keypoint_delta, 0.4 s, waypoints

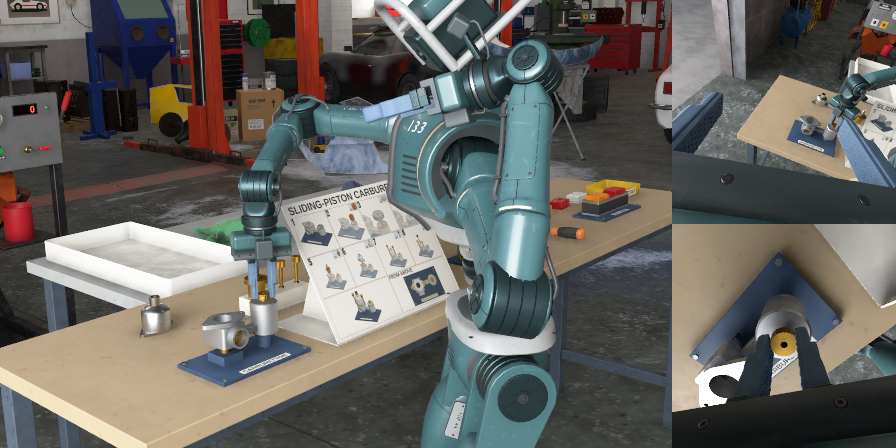R -154 540 1653, 0 100 1, 97 0 25, 22. L 74 147 1244, -86 29 42, 46 7 89, 110. Base. Camera 659, -1 24 97, 100 2 0

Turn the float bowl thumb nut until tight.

R500499500489501497511501501 L500500500 B500499500
